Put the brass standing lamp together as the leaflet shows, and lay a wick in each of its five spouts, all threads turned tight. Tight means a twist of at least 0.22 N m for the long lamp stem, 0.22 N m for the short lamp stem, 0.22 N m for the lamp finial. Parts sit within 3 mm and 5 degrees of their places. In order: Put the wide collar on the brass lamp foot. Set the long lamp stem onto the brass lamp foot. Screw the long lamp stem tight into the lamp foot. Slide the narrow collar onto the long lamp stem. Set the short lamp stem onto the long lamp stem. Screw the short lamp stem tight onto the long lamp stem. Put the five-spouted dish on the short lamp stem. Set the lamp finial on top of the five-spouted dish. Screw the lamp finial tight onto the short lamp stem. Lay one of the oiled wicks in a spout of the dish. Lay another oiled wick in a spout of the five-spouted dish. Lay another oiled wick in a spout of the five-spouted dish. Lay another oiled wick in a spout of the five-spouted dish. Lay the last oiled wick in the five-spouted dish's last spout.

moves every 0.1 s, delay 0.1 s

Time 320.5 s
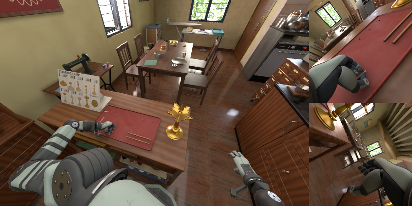C546 R600651287523591536500463593052t513507604i518571605m504571605r489572602e620566208 L421675345523597488455500411000t515471590i515453591m505464563r492466556e391610266 E533546

hold
Lt499497501i500504501
Lt500501500i500501500
Lt500498499i500502499m500500498r500500498
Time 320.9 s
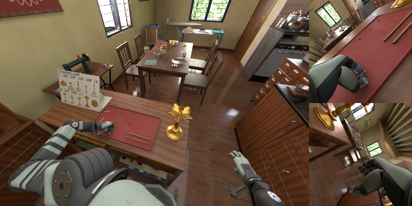C546 R600651287523591536500463593052t513507604i518571605m504571605r489572602e620566208 L421675345523597489455500411000t515469590i516456592m505464563r492466556e391610266 E533546

L499502497i500502498m500500497
L499499497t500497499i501503499r500500497
L499496497m500500497
L499493498r500500498
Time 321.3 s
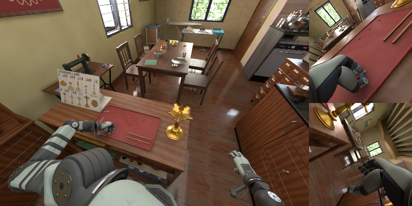C546 R600651287523591536500463593052t513507604i518571605m504571605r489572602e620566208 L421675344523597488455499411000t515469590i516456591m505464559r492466553e391610265 E533546

L500490499t500498499i500501499m500500497r500500498
L500487499r500499498
L500484499
L500483499i500502499
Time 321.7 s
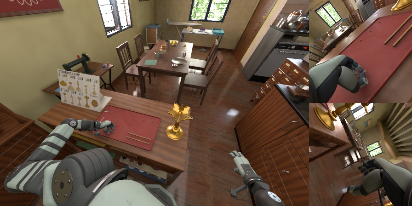C546 R600651287523591536500463593052t513507604i518571605m504571605r489572602e620566208 L421670344523597488455499411000t515469590i516456591m505464557r492466551e390608265 E533546

L500486500
L500492500
hold
hold
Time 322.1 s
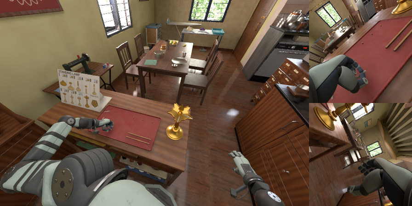C546 R600651287523591536500463593052t513507604i518571605m504571605r489572602e620566208 L421666344523597488455499411000t515469590i516456591m505464556r492465550e389606265 E533546

hold
L504489500500502500500
L512478501500504500500e499497506
L526471505501508500500
L540469509501511500500
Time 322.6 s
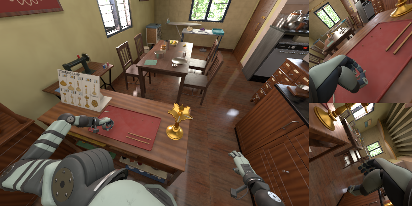C546 R600651287523591536500463593052t513507604i518571605m504571605r489572602e620566208 L423662345523597487453499412000t515469590i516456591m505464556r492465550e389605266 E533546

L549468510500513500500
L551468509500514500500
L550468507500513500500
L551468506500512500500
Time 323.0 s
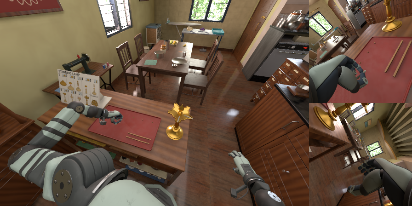C546 R600651287523591536500464593052t513507604i518571605m504571605r489572602e620566208 L445647349519597483436500423000t515469590i516456591m505464556r492465550e389598283 E533546

L552469505500511500500
L552468505500511500500
L551469505500510500500
L552469505501509499500
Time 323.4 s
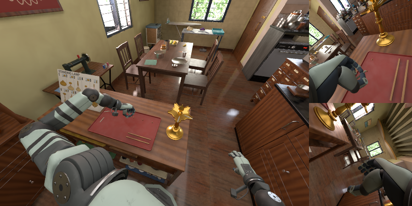C546 R600651287523591536500463593052t513507604i518571605m504571605r489572602e620566207 L467634352516597480424499435000t515469590i516456591m505464556r492465550e395583301 E533546

L552469504501509499500
L552469504500509500500
L552470504500508500500
L553471504501508500500
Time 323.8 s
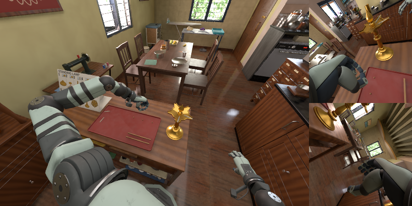C546 R600651287523591536500463593052t513507604i518571605m504571605r489572602e620566207 L486622353513597479417499445000t515469590i516456591m505464556r492465550e404569312 E533546

L554473504501508499500
L555475504500509499500
L556480503500511500500
L557485501501512500500
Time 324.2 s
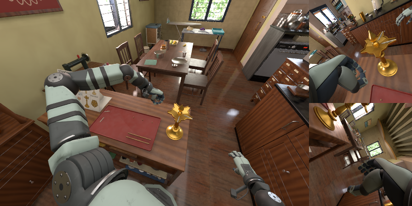C546 R600651286523591536500463593052t513507604i518571605m504571605r489572602e620566207 L513610355510597477409499458000t515469590i516456591m505464556r492465550e428551324 E533546

L552493499501512499500
L543499498501511499500
L525509497
L509515496
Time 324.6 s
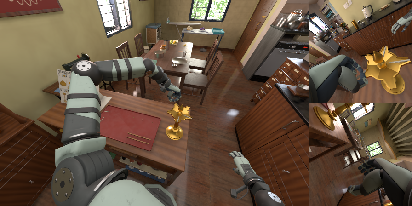C546 R599651286523591536500463593052t513507604i518571605m504571605r489572602e619566207 L533608355506597476404499474000t515469590i516456591m505464556r492465550e445548328 E533546

L500512496
hold
hold
hold
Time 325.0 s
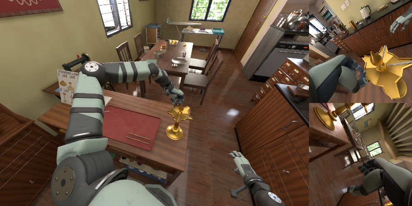C546 R599651286523591536500463593052t513507604i518571605m504571605r489572602e619566207 L534612354506597476404500473000t515469590i516456591m505464556r492465550e446550329 E533546

L501505497500499500500
L501509494500498500500e501508503
L501510493500498500500
L500509495
